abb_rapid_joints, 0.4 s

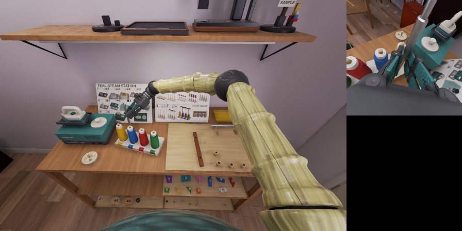R joints 100 -1 57 62 -1 -64 78, 748 322 199, -52 66 -55, 79 62 0, 12. Torso joints 706. Base. Camera 134 5 743, 75 5 -66, 6 -100 0
MoveAbsJ [99.7,-1.3,57.2,62.3,-0.9,-63.5,77.9], vmax, fine, tool0;
g_MoveTo 12.5;
Set_torso [706.5];
Set_base [0.0,0.0,0.0];

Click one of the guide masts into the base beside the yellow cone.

MoveAbsJ [99.4,-1.2,57.1,62.2,-1.0,-63.6,77.6], vmax, fine, tool0;
g_MoveTo 0.0;
Set_base [0.0,0.1,0.0];
